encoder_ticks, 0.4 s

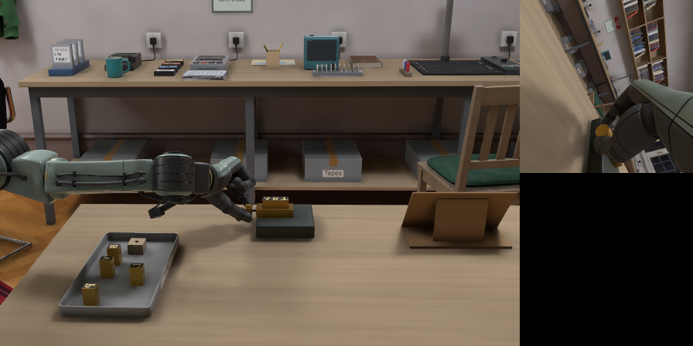R joints 9 28 67 64 -73 -113, 758 98 46, 58 30 -76, -1 93 36, 11, tips 20 35 148, 22 75 150, 8 54 75, -13 51 67. Torso joints 613. Base. Camera 825 -1101 550, -3 94 -33, 100 3 -1
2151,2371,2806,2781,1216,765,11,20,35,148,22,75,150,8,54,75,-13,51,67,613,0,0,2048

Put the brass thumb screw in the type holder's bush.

2189,2402,2637,2999,1204,652,0,22,56,141,24,54,142,8,53,76,-13,51,67,613,0,0,2048
